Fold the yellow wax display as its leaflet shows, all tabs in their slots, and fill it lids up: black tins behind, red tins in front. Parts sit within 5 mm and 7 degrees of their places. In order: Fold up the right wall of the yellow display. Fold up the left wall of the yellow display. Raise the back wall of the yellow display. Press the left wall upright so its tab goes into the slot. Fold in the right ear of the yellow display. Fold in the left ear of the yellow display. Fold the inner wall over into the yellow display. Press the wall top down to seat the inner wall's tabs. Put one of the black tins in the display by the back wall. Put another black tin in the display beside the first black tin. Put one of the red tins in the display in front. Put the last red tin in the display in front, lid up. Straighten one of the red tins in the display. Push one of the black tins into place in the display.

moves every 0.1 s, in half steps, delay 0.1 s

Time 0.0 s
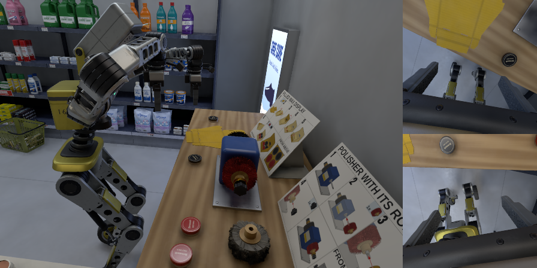C527 R465578459500600500516500401110e446536390 L495594524500600500516500401110e451554579

hold
B505500501
B518500504
B534500507
B546500509
B551501510
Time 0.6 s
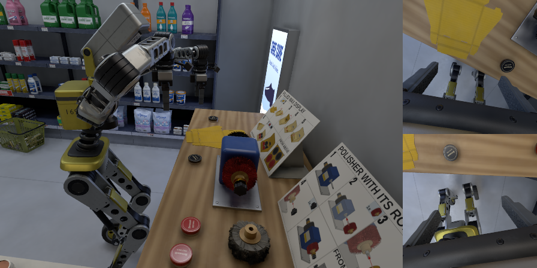C527 R474578462500600500518500402110e454536392 L504594527500600500518500402110e457554581

B548501510
B538500508
B522500505
hold
hold
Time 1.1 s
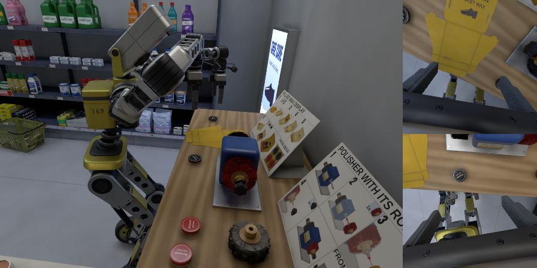C527 R496578468499600500520500402110e479536398 L523594534500600500521500402110e476554587

hold
hold
hold
hold
R500500500
R507504504501502498500
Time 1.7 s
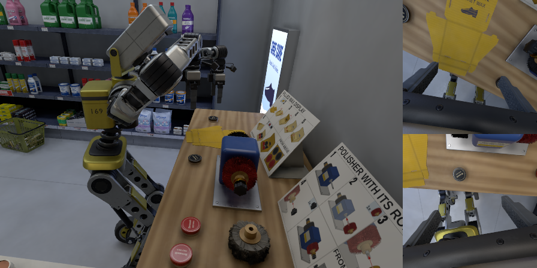C527 R494578468500600500520500402110e479536398 L522594534500600500521500402110e476554587

R525516513500506494500
R551534525498512487500
R575552536497516480500
R593568545499516475500e538498548
R602580552501514469500e542500556
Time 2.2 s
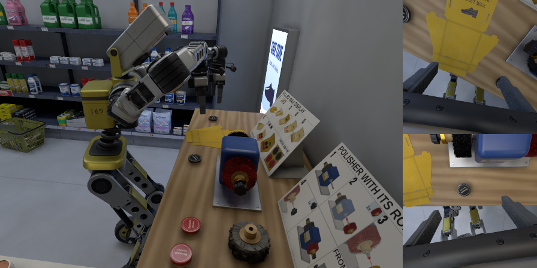C527 R507587474511599498511497401110e484536403 L522594534500600500521500402110e476554587

R601584554501508467500e545506561
R595584554501500467500e545512561
R579580552502496470500e540516557
R557568547503492474500e532516549
R539552538504490480500e523514536
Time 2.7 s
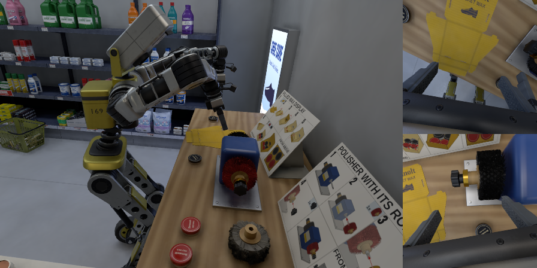C527 R530607487535594498506495400110e495538419 L522594534500600500521500402110e476554587

R523532523503492488500e513510520
R509514511
hold
hold
R468504526502498501460 L511536520495500495460
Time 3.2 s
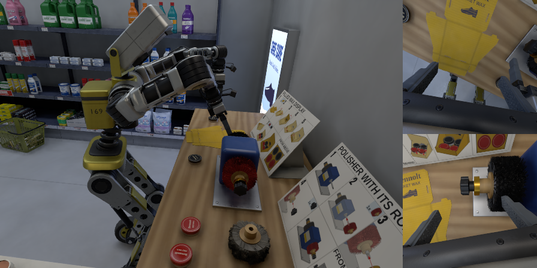C527 R535614492544590500510495401110e499540425 L522594533500600500521500402110e476554587

R435504552504498501460 L523570538491500487460
R424510564502498501460 L524584548483500479460
R438518557502500501460 L523580544479500471460
R489540538502500501460 L523580542478500469460
R543560518502498501471e523534529 L525580543480500469470
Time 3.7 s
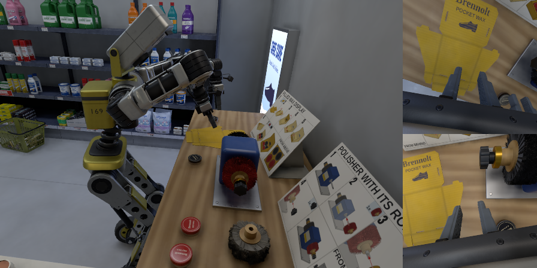C527 R521617504544590502511496401030e500538437 L527610542515598489520486403030e470565601

R569568505 L525580543480500469500
R575566500 L522580540478500469500
R569570499 L519582537479500471500
R561576499 L516584532482498474500
R538574498 L510578517488498484500e473536513
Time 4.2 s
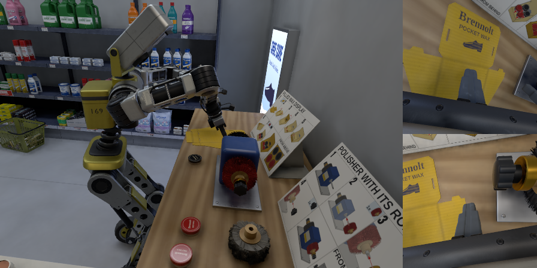C527 R538636506543590502511497401000e506550442 L534634554543585470512461408000e455581615

R515566498 L502566507
R504540499 L501538502501500498500
R502514499 L500514500
L500500500500500500500
hold
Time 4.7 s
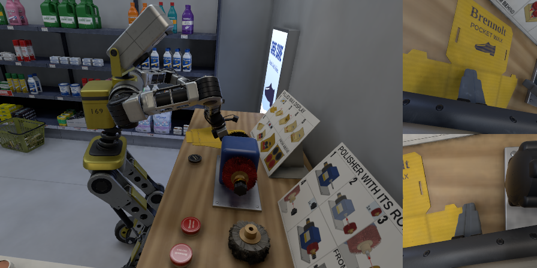C527 R542648506544590503511497401000e509559445 L534646556548581467510458410000e452587617

hold
R498512501500502500500 L500508500
R497522503 L500518500
R497518512e506526508 L502522501
R498506516e505524504 L502518501
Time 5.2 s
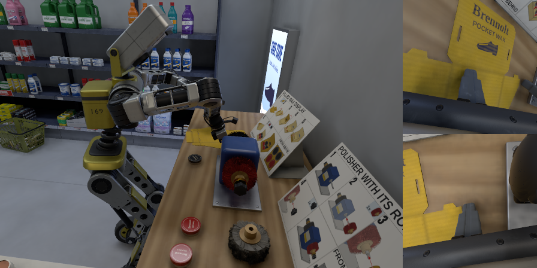C527 R541650506544590502511497401000e510560446 L534648556548581467510458410000e452588616

R498502514500500500500 L500512500
R500500508
R500492506
R500480506
R499468510
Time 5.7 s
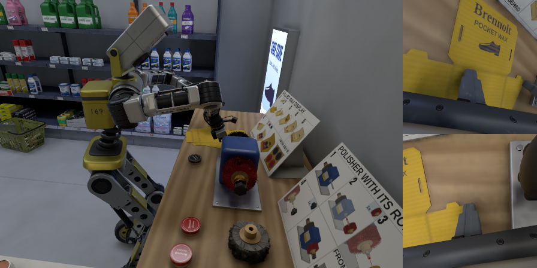C527 R541650508544590501510496401000e510563446 L535650556548581467510458410000e452589616

R498462514
R498456522506500500500
R498452530512500501500
R496456543516498502500
R495466553518498503500
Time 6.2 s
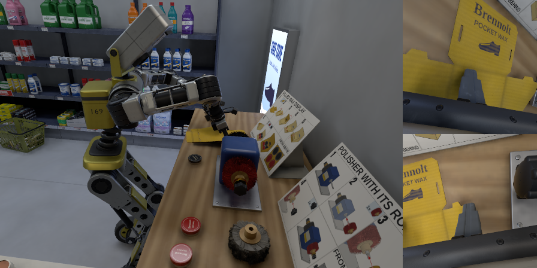C527 R540639513543590505510501400000e509558445 L535650556548581467510458410000e452589616

R493478562520500504500
R492492564519500505500
R494502565518498503500
R496504557516500502500
R498486530512500501500
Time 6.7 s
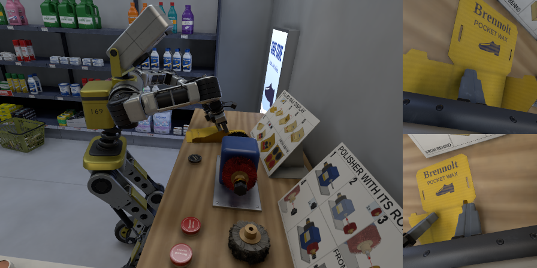C527 R539635529541589520510518402000e509559450 L535650556548581467510458410000e452589616

R499468502
R500472494
R501492496
hold
hold
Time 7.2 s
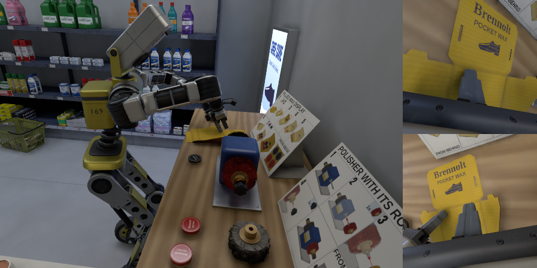C527 R538630530540588524510521403000e509558449 L535650556548581467510458410000e452589616

R494502498488500499540
R487504496476498497540
R484504498471498498540
R485506496473498499540
R483522495484500498540
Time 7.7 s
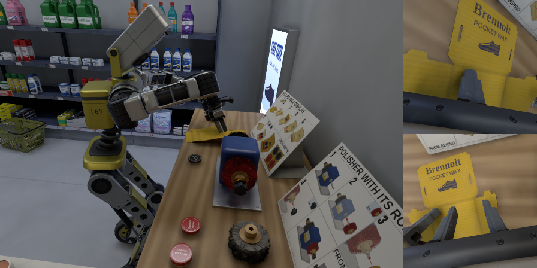C527 R536631529541591509511505401061e508557455 L535650556548581467510458410000e452589616

R483542495494500498534e499508516
R483550495
R485546496
R490530497
hold
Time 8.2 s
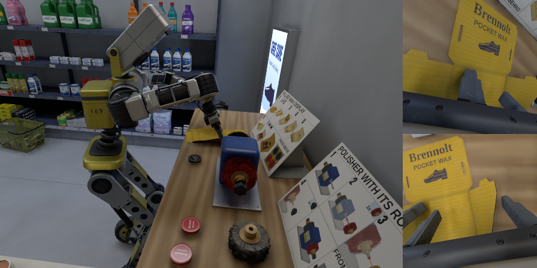C527 R531642528542590505512500401110e508559460 L535650556548581467510458410000e452589616

hold
hold
R500500500500500500460
R500500500500500500460
R502500501500500500460
R501502502502500501460
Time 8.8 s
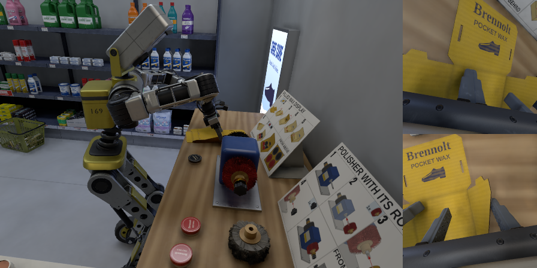C527 R531642528542590505511500401068e508560461 L535650556548581467510458410000e452589616

R501502502502500501460
R500502500500500500468
hold
R500502500499500502500
L496494501503502505500
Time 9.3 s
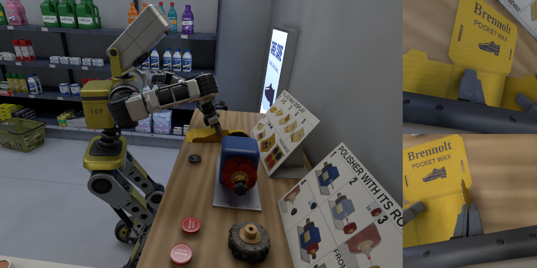C527 R531642528542590505511500401001e508560461 L535650556548581467510458410000e452589616

L490474506511502512500
R492504483500500500500 L483464510518502516500
R477504456 L475474514522502519500
R469502435 L470490517524504519500
R466502428 L468498518523504521500
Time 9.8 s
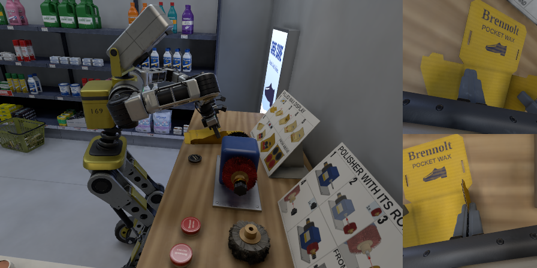C527 R529642524542590506512501401001e508558457 L531644558539589476512470405000e454584616

R465502428 L468502518525502522500
R465502428 L470504518526502520500
R472504444 L473510515524502519500
R487504473 L478520512523504521500
R498506491 L487522509518502518500
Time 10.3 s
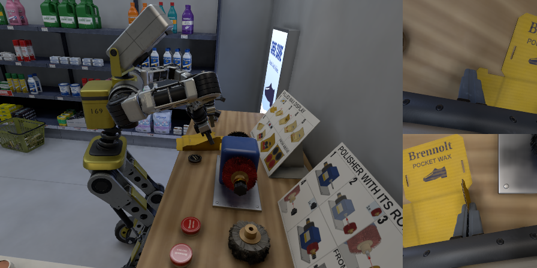C527 R520642506542590506512501401001e508554442 L522645563519598499513496401000e459580613

L495512503510500509500
hold
R501506498
hold
L502508501
L502524501
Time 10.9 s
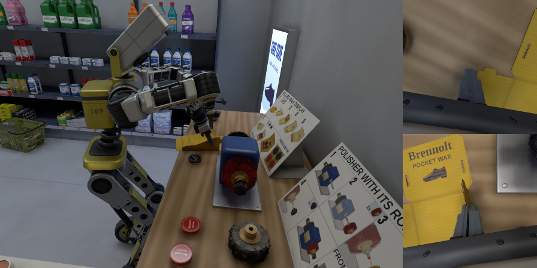C527 R520642506542590506512501401001e508554442 L521648564513599505512504401000e462580610

L502526494
L502514486
L502502486
L501502490
L500496494
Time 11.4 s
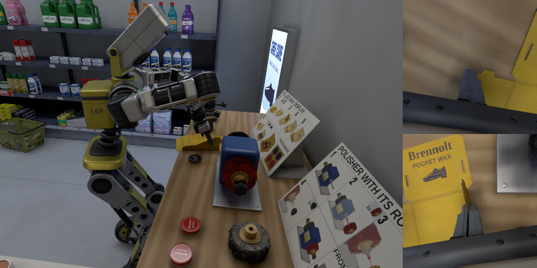C527 R520642506542590506512501401001e508554442 L521651562513599506512504401000e464582609

L500484492
L503470490
L502460486
L502454478495502496500
L503450468490502493500
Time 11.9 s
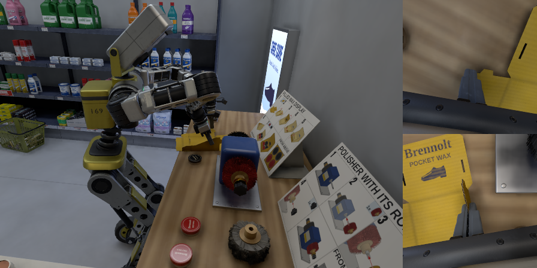C527 R520642505543590505511500401001e508554442 L522646561513599506512504401000e464579608

L505454454486500492500e500482500
L506464443484500491500e505488495
L508478434482500491500e512494489
Re498498501 L508494429482500491500
L507502431482500489500
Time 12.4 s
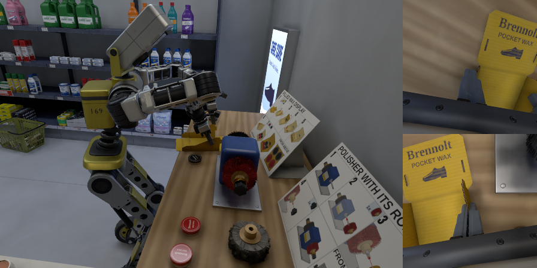C527 R520642505543590505511500401001e508554442 L523635547521597493512490401000e465576607

L508512436482498489500
L516514459488498492500
L528506496
L540496522
L541494530498500499500
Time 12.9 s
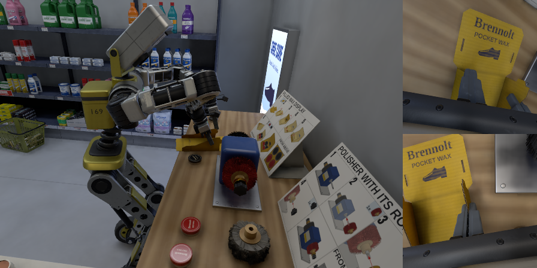C527 R520642505543590505511500401001e508553443 L527637537528595484512480403000e469579604

L533494524
L515498513
hold
hold
hold
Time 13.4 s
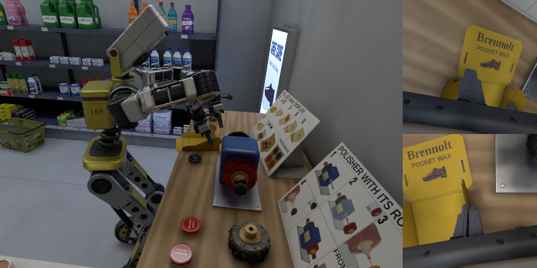C527 R520642505543590505511500401001e508553443 L533636542528594483512479403000e469579604

R499502502501500498500 L518500503500486508540
R499498502502500494500 L534500505499472518540
R499494502502500492500 L538502505500468521540
R499492502502500492500 L536504504500468521540
R499494502502500494500 L536504504498468520540
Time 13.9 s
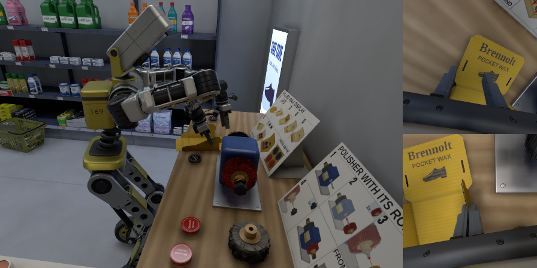C527 R519641505545589506511501401001e508553443 L540636543519597487532482407061e474579598

R500498500 L536508504498468520534
L534514504500468521500
L530518504501468519500
L526524503501468519500
L520532504501468519500
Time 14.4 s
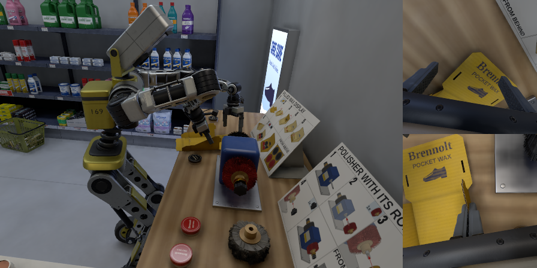C527 R519640505547588506511501401001e507552443 L549639544503599490562490422110e482580584

L516544502499468518500
L512550501499472516500
L506534502501484511500
hold
L501500502
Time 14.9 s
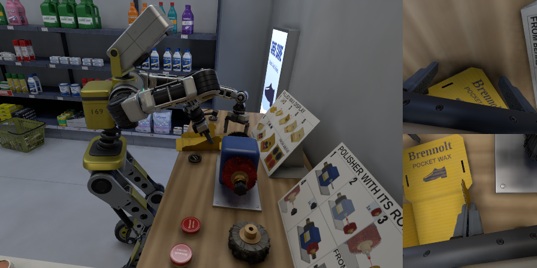C527 R519640505547588506511501401001e507552443 L552649544491599489578500437110e487586568

hold
hold
L494506500500498500500
L487510502
L484508504
L485498500
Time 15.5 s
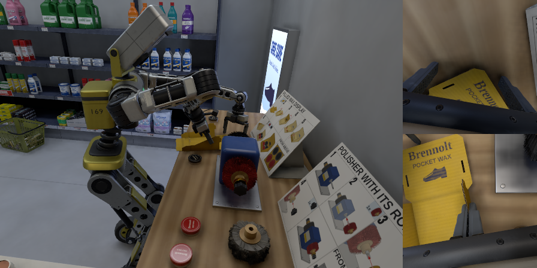C527 R519640505547588506511501401001e507552443 L550650545491599489579500438110e487586571

R502504501499500502500 L486478498
R504508501499500504500 L484458498
R506510502498500506500 L476440495
R506510500498500506500 L467432493
L455432491
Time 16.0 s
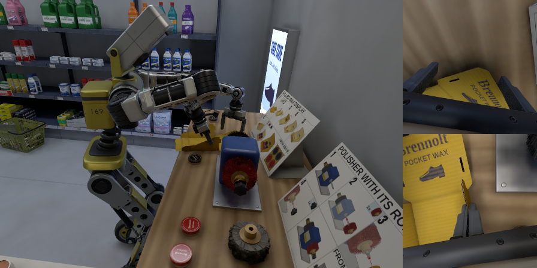C527 R519642505543590506512500401001e508553443 L546642545492599489579500439110e484582579

L446440493498502501500
R504506501500502500500 L449458498495500496500
L455476504490498491500
L468492510482496484500
R502506499 L479504515477494479500
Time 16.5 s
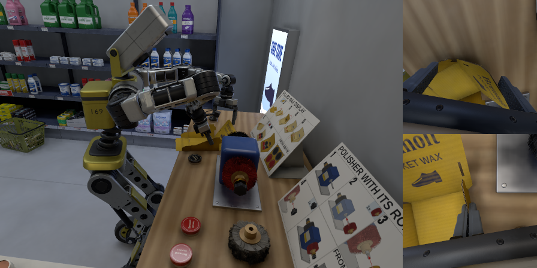C527 R519642505542590505512500401001e508554442 L534628544497599485579494439110e477576593

L489512516476494476500
L494518513476494474500
L498520506474494474500
L498520499476494476500e452524538
L498516487480494482500
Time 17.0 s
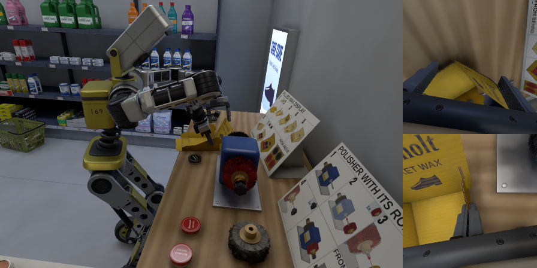C527 R520642505542590506512500401001e508554442 L531631547520591464577463449110e462583610

L497514474485496485500
L494512463492498491500
L493506460
L491506460
L493508467
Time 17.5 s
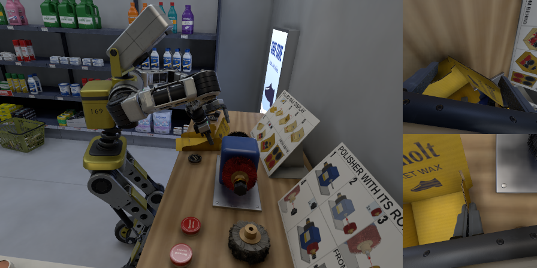C527 R520642505542590505512500401001e508553442 L530634540533583455574448458110e458586613

L495508480
L500504494
hold
hold
L498500499
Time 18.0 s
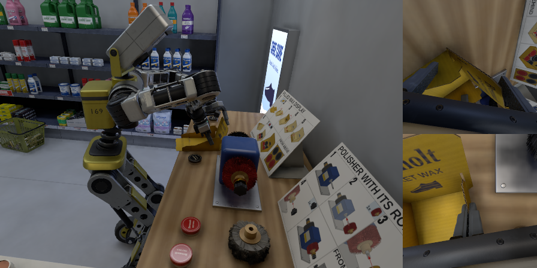C527 R520642505542590505512500401001e508553443 L529634536532584455574449457110e460587611

L496500501
L489502501
L484502499
L478502498
L474500497
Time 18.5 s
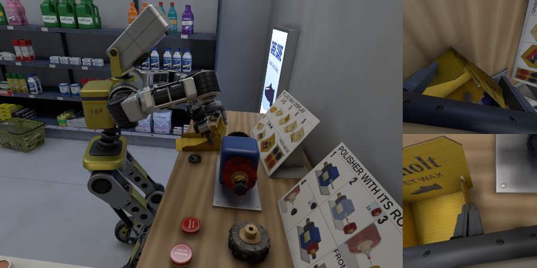C527 R520642505542590505512500401001e508553443 L526634536532584455574449456110e459586612

L474500497
L476502497
L484502498
hold
hold
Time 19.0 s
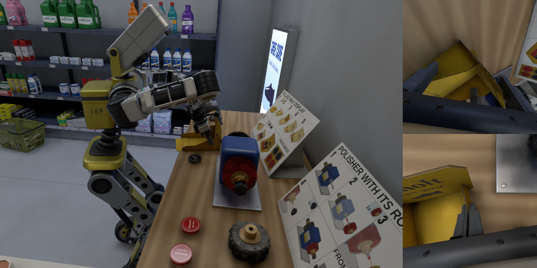C527 R520642505542590505512500401001e508553443 L520634535532583455574448457110e455586614

L502490509499498504500
L504476516498494508500
L506466514496488515500
L505466505494482521500
L507470498493478523500
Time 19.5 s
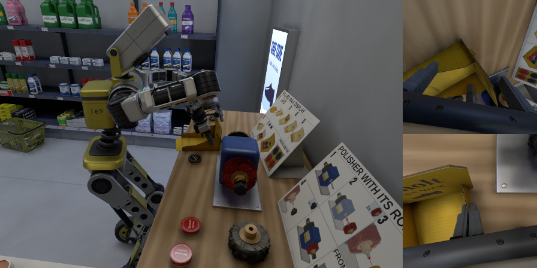C527 R520642505542590505512500401001e508553443 L521629538528585455581454463110e455585615

L509476492493476525500
L516482486493476525500
L520488481493476525500
L523490479493478525500e532486474
L521490479493478523500
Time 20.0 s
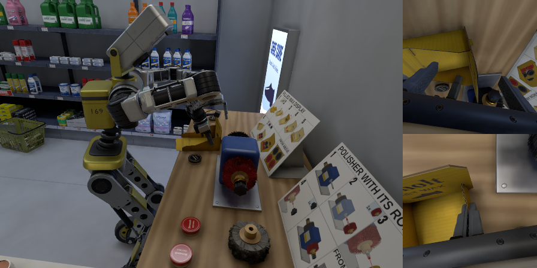C527 R520642505542590505512500401001e508553443 L524624535518587454594471483110e462582610

L515500477493476523500
L507514477493476525500
L502520478493478525500
L502518480493480523500
L500512485496486513500
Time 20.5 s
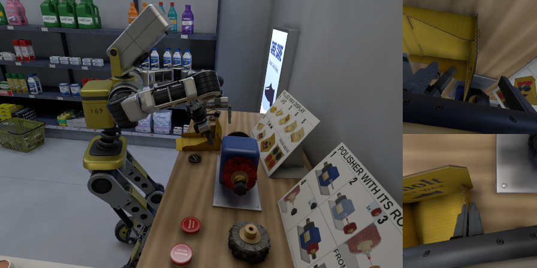C527 R520642505542590505512500401001e508553443 L527626528507587451600496507110e469581604

hold
hold
hold
R500500500500500500500
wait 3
R500500500500500500539 L501500502500500500460
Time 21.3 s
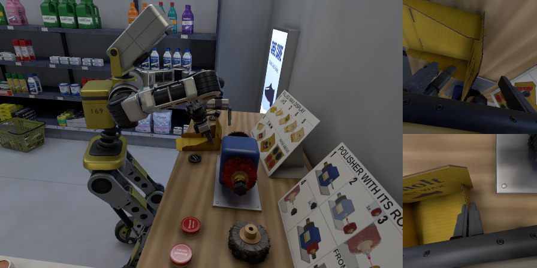C527 R520642505542590505512500401001e508553443 L527627527506587451599500512110e470582603

R498498499 L501500502500500500460
R487490496501504504500 L499500502500500500460
R473482494502510507500 L500500500500500500460
R461484491503518511500 L500500500500500500460
R455490489504526516500 L500500500500500500468
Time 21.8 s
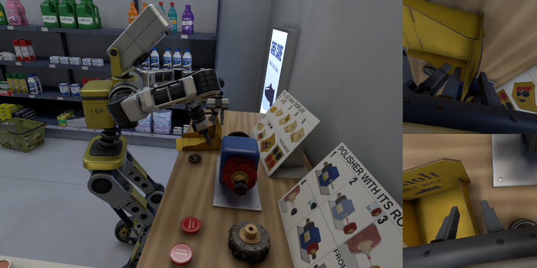C527 R516639504539592504507502400040e507552442 L527627527506587451599500512021e470582603

R454496487503528518500 L500502500
R452498484503528518500 L500504500
R454500479505528518500
R455502477505530520500
R457504475503528520500
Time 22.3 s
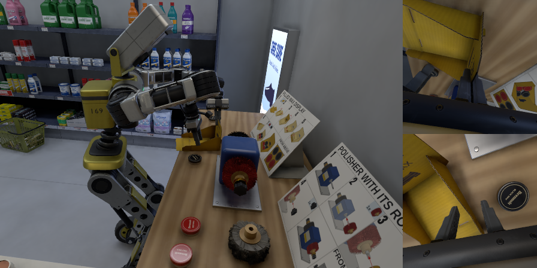C527 R504638501526597500483505402040e507552439 L527627528506587450599500512001e470582603

R458502473503528518500
R458502473505528518500e496500472
R458504473505528520500e496504470
R458504473503528518500
R459510476503526518500
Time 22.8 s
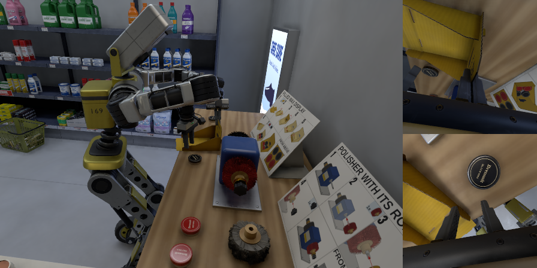C527 R493639493508600499456503410040e507554431 L527627528506587450599500512001e470582603

R471540485503516511500
R484566498501508504500
R481550517500514500500
R476520533500526500500
R480504540500534500500
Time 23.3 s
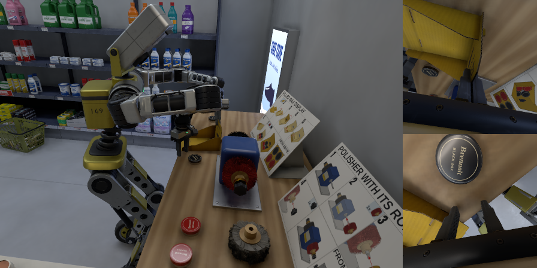C527 R484649493500600500439500421040e509561432 L527627528506587451599500512001e470582603

R488500540500536500500
R499500539500536500500e504500538
R506500537500536500500
R513500535500536500500
R515500529500536500500
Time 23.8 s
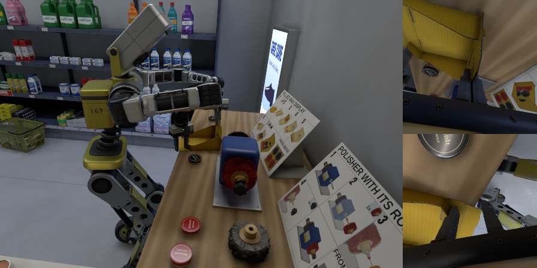C527 R483649503500600500416500445040e511563444 L527627528506587450599500512001e470582603

R519500522500536500500
R520500518502536501500
R523500515502536499500
R526500510501536498500
R533500495500528500500
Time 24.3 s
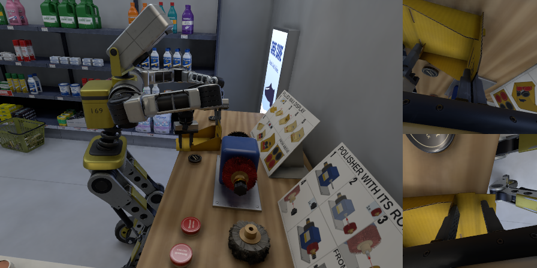C527 R487649508500600500404500474040e511564447 L527627528506587451599500512001e470582603

R538500482500518500500
R528500483500508500500
hold
hold
hold
R495464511
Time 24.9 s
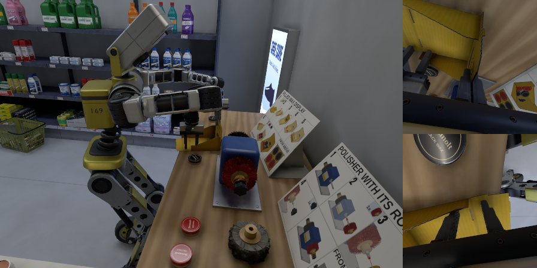C527 R494649506500600500401500489040e511565442 L527627528507587450599500512001e470582603

R488432528e491458518
R472448561e490466556
R460484588
R454500603
R453502605
